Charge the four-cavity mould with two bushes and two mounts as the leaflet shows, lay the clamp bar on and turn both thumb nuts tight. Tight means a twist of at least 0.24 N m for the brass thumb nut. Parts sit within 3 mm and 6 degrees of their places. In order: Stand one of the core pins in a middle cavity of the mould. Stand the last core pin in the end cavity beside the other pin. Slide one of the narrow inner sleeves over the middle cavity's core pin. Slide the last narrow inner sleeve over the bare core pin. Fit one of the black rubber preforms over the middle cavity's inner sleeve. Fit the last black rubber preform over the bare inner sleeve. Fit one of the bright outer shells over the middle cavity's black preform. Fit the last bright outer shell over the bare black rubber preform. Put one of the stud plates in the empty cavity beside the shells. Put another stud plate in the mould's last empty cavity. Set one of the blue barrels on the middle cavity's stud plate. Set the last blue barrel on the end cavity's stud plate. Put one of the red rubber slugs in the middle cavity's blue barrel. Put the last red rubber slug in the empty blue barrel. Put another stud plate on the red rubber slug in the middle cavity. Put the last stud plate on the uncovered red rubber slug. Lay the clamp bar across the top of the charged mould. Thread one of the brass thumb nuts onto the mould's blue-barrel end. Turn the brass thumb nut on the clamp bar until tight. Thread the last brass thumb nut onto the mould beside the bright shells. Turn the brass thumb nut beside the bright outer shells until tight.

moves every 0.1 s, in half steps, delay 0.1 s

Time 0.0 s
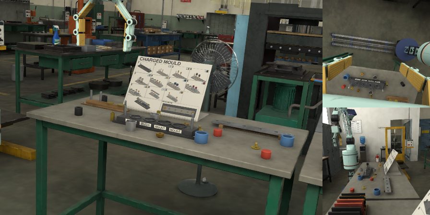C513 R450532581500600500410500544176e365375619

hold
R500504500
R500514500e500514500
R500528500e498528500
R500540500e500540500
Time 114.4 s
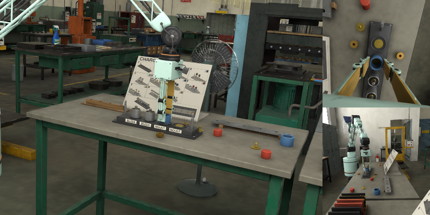C513 R510605654500600500456500410052e419445651

R500502500500500500511
hold
hold
R500498500
R500488500
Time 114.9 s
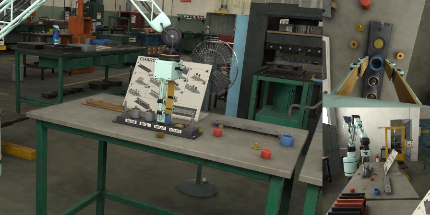C513 R510605654500600500456500410063e419445651

R498478500
R498466500
R502462500
R516456504
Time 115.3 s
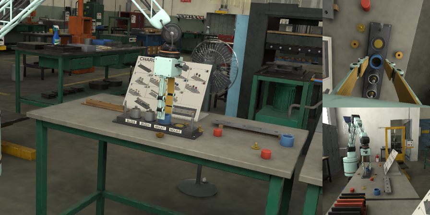C513 R509601654500600500456500410063e417443651

R533458508500502502504
R557470512500514502500
R577484516500526500507
R590494520500530500500
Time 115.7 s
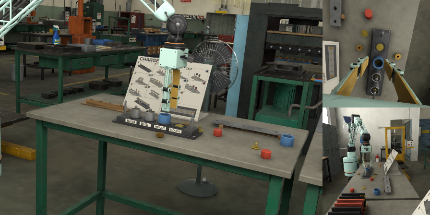C513 R516592656500600500452500412065e417443652

R596500523500528500500
R596504523500526498500
R590504520500526496504
R575504516500524496500
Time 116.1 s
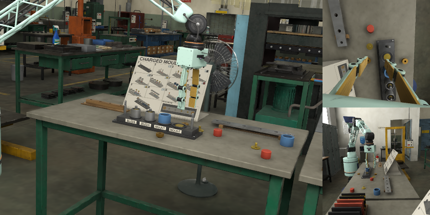C513 R535591660498600500435499424070e429457654

R559504514500518496500
R539504510500510496500
R526502505500504496500
R514502502
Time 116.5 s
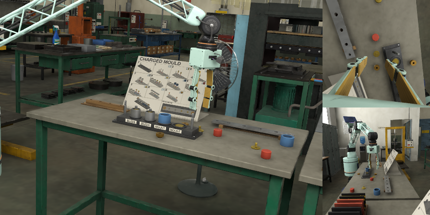C513 R548591663498600500426499433074e437469656

hold
hold
hold
hold
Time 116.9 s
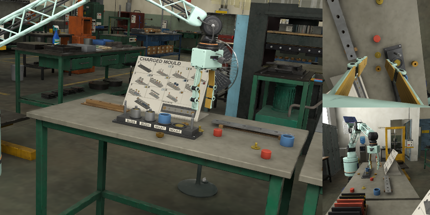C513 R550591663500600500425500434074e438470656

B500495500
B500485500
B500473500
B500463499
